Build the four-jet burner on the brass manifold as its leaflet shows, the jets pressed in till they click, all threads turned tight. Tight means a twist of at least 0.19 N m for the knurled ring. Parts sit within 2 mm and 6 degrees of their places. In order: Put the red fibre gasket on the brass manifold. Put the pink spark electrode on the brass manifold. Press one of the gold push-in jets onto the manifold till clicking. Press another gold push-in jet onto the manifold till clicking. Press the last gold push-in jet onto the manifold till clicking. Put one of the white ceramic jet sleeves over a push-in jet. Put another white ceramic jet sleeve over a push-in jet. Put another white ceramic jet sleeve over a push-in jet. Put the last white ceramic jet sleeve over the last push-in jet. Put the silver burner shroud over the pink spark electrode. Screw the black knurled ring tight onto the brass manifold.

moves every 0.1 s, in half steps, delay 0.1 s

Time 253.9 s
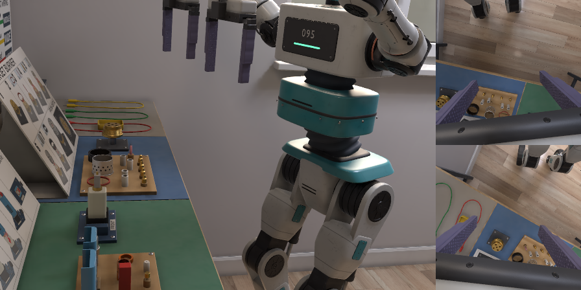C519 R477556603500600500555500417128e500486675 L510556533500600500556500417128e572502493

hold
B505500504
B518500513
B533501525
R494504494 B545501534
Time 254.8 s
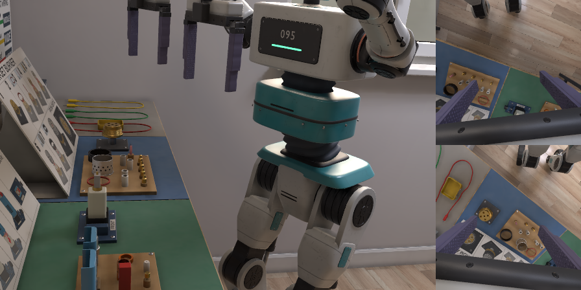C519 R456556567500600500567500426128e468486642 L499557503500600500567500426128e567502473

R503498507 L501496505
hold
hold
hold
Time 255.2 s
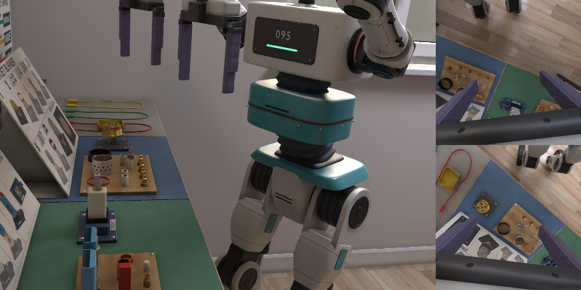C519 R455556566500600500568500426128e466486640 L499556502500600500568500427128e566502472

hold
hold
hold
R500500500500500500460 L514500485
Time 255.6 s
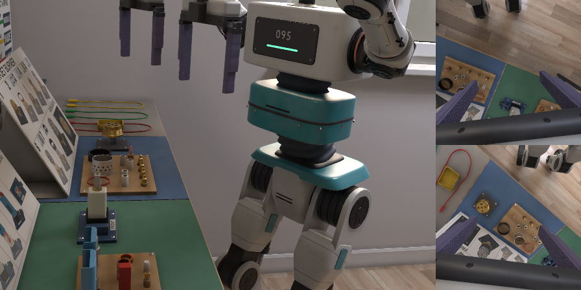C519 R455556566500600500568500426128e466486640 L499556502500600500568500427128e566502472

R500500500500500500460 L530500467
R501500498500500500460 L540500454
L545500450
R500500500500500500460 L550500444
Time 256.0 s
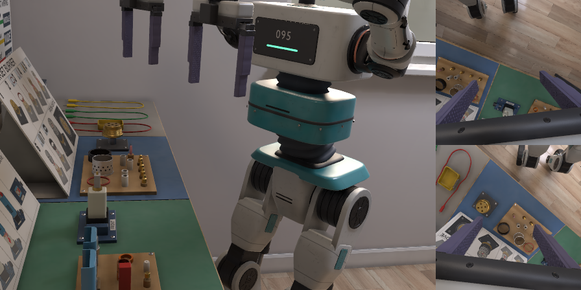C519 R455556566500600500568500426088e466486640 L507556493500600500568500427128e576504466

R500500500500500500472 L555500440e563506473
L555500440
L553500441
L550500444
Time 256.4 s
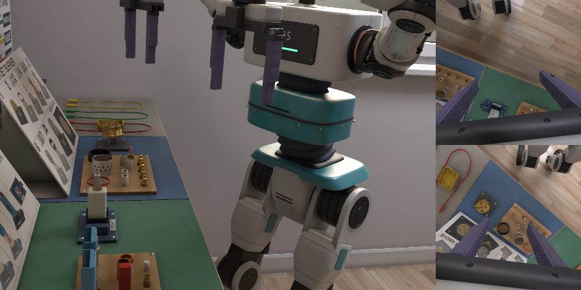C519 R455556566500600500568500426059e466486640 L519556480499600500568500427128e590507461

L548500448
L540500454
L532500463
L520500479
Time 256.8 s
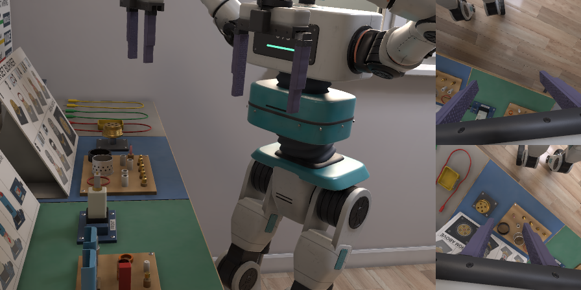C519 R455556566500600500568500426060e466486640 L528556470500600500568500427128e600510458

hold
hold
hold
hold
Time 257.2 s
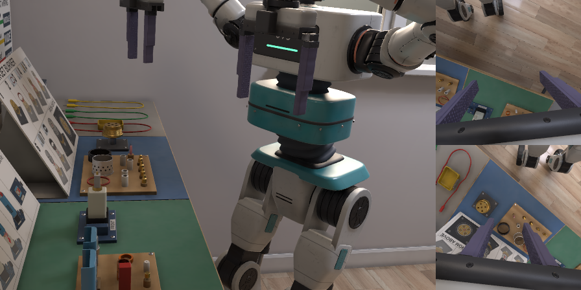C519 R455556566500600500568500426060e466486640 L529556469500600500568500427128e600510458

R499500502
R493498503498504499500
R490494505494510499500
R486490508491514499500
R481488512489516498500
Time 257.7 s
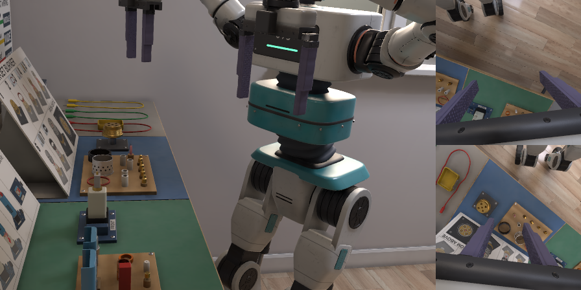C519 R453555567501600497564497423060e466488644 L529556469500600500568500427128e600510458

R476486513486520496500e506514536
R471488517484524495500e507518542
R470486519481528493500e506526548
R469486521478530489500e505534553
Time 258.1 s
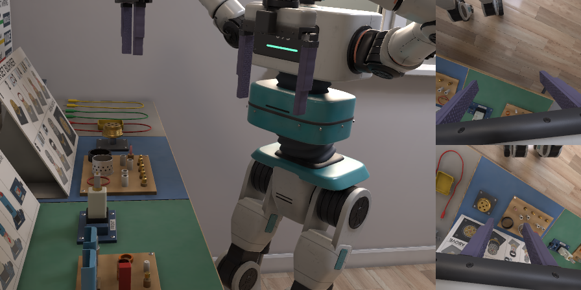C519 R448552570503599485550486415060e467492653 L529556469500600500568500427128e600510458

R466486521477532488500e507540554
R464488520473534486500e507548554
R465492519471534482500e504558554
R469496516470534480500e501566548
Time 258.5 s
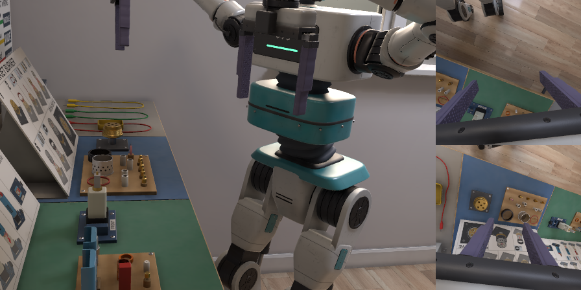C519 R440549574507593464524464410060e468504666 L529556469500600500568500427128e600510458

R470500510470534477500e502574543
R473502502467532473500e500584538
R475504494467528470500e494588525
R480508483466524468500e490594513
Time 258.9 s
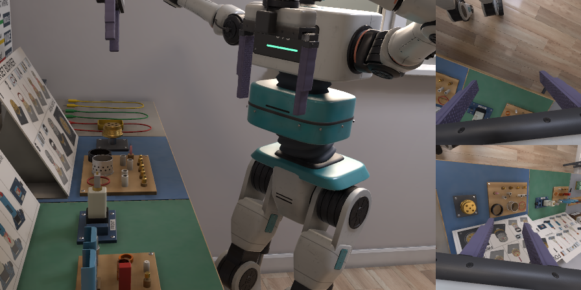C519 R434549576512579440493441420060e468522674 L529556469500600500568500427128e600510458

R487510468466520463500e488600504
R495510455466516460500e484602488
R499510441468512460500e480600471
R505510426472506457500e470596449
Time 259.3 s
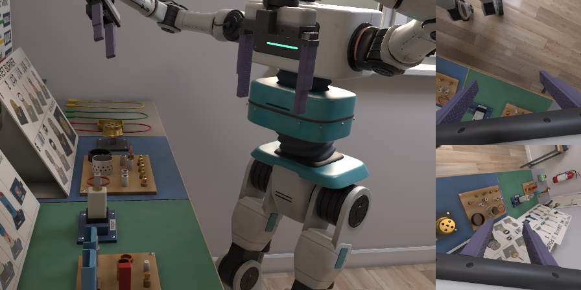C519 R431551568522555420462429440060e464545671 L529557469500600500568500427128e600510458

R513516414479500457500e468588434
R523528401489496456500e467576419
R530542394501492461500e466558409
R537556394513490468500e467538405
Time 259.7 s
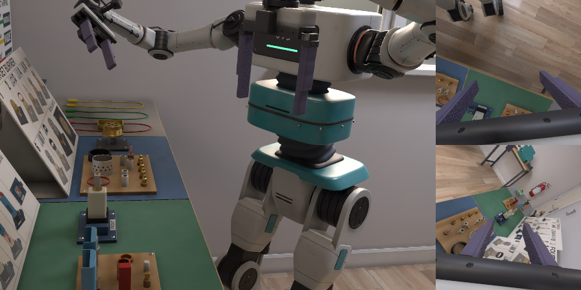C519 R436556547539535415440439447060e457561652 L529556469500600500568500427128e600510458

R542566401525488475500e468518406
R545570410532488482500e471504405
R547574419535488489500e476494408
R546572428537488497500e480484410
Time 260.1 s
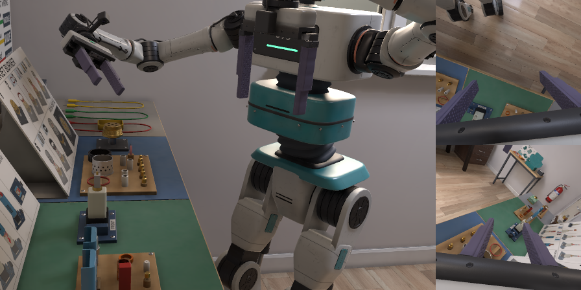C519 R446571526554543428438463431060e450563630 L529556469500600500568500427128e600510458

R545566438540488503500e483472412
R539560447541492509500e487464414
R532554456543494514500e492458420
R520548468541496521500e496454422
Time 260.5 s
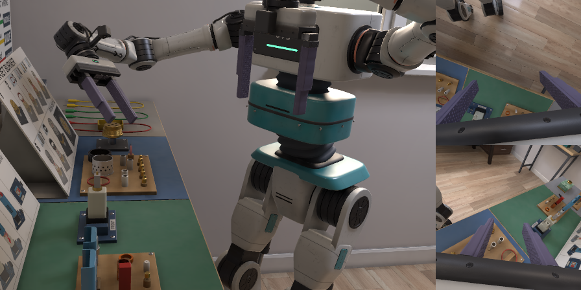C519 R456585512558564450445485418060e448556611 L529556469500600500568500427128e600510458

R506542475539498524500e502452431
R497532482535500526500e505446435
R487524487532502529500e508446441
R476514493529504529500e511448448
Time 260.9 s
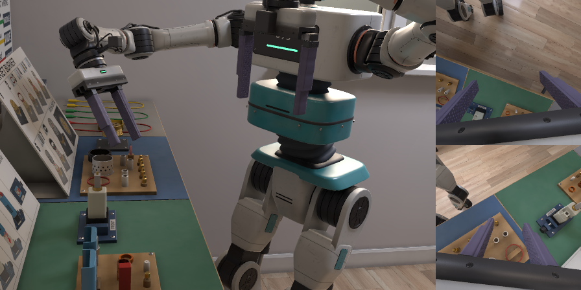C519 R457594507544585472448500415060e449545596 L529556469500600500568500427128e600510458

R472506497526506530500e512448453
R468500499523506531500e513454459
R464494501520506529500e516458463
R464488501517506527500e515462467
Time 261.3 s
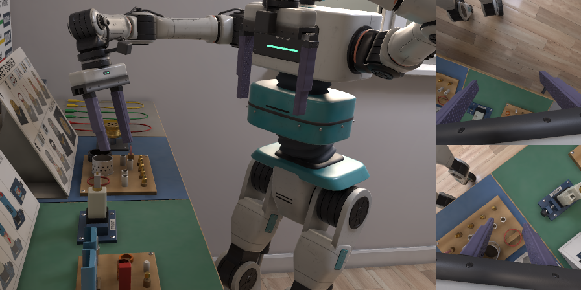C519 R450595507522597489444504418060e452534586 L529556469500600500568500427128e600510458

R467486501513506524500e515466476
R473486502511506521500 Le501494503
R477488503508506517500
R483488501506504513500
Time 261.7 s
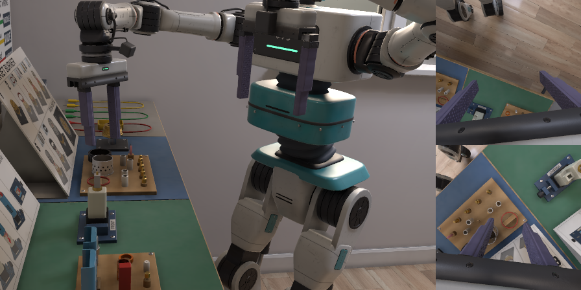C519 R443592507505600498439501421060e455528581 L529556469500600500568500427128e601509458

R490494501503502507500
R496496500
hold
hold
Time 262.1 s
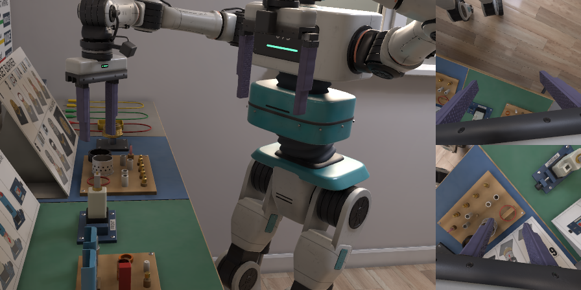C519 R441590507501600500438500422060e456527581 L529556469500600500568500427128e601509458

R500504500
R502524501
R501548503
R501572503
